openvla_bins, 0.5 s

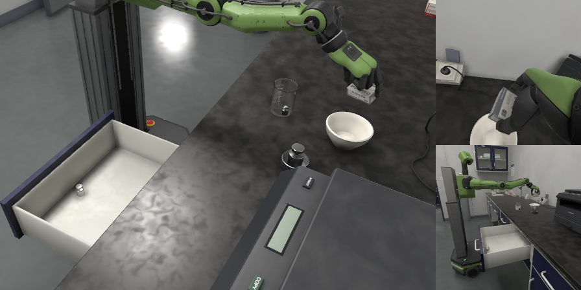R 374 -148 1068, 30 64 71, 64 41 -65, 41, tips 15 10 124, 15 88 126, 7 44 63, -10 43 56. Camera 981, 7 -74 -67

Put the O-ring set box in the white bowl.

125 159 157 128 128 128 70 128 128 128 128 128 128 128 128 128 128 128 128
